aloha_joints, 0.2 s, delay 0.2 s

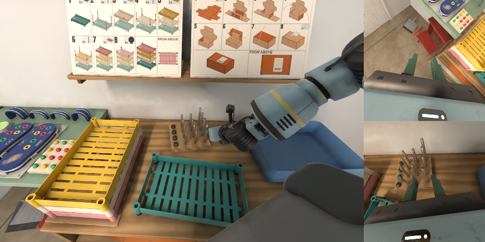R joints -35 130 17 124 10 -55 -51, 529 -375 176, 79 -18 -59, -22 -98 0, 35. L joints 82 118 -58 134 -95 51 31, 368 494 328, 61 5 -79, 8 -100 0, 35. Torso joints 449. Base. Head -27 40. Camera 165 -39 623, 68 -35 -64, -45 -89 0
[1.427, 2.053, -1.008, 2.336, -1.659, 0.891, 0.546, 0.32, -0.607, 2.274, 0.293, 2.162, 0.173, -0.955, -0.888, 0.32, 0.449, 0.000, 0.000, 0.000, -0.471, 0.699]

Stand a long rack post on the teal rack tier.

[1.427, 2.053, -1.009, 2.337, -1.659, 0.890, 0.546, 0.32, -0.681, 2.290, 0.324, 2.113, 0.134, -0.959, -0.854, 0.25, 0.449, 0.000, 0.000, 0.000, -0.469, 0.701]
